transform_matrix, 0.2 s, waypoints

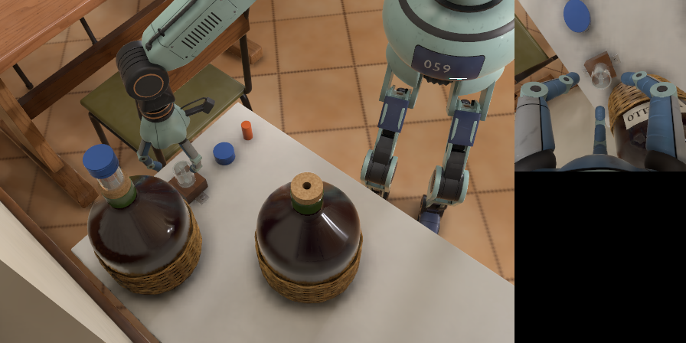R 450 -477 122, 0 1 -100, 98 19 0, 69, tips 0 -43 146, 37 21 146, -37 21 147. Base. Camera 939 -53 980, -49 -25 -84, -32 94 -9
matrix: -0.194 0.981 -0.004 0.450 0.981 0.194 0.006 -0.477 0.006 -0.002 -1.000 0.122; gripper: 0.069; thumb: 0.000 -0.043 0.146; index: 0.037 0.021 0.146; middle: -0.037 0.021 0.147
base: 0.000 0.000 0.000

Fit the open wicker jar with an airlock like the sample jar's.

matrix: -0.197 0.980 -0.003 0.455 0.980 0.197 0.004 -0.475 0.005 -0.002 -1.000 0.082; gripper: 0.056; thumb: 0.000 -0.036 0.146; index: 0.031 0.018 0.146; middle: -0.030 0.017 0.147
base: 0.000 -0.001 0.000
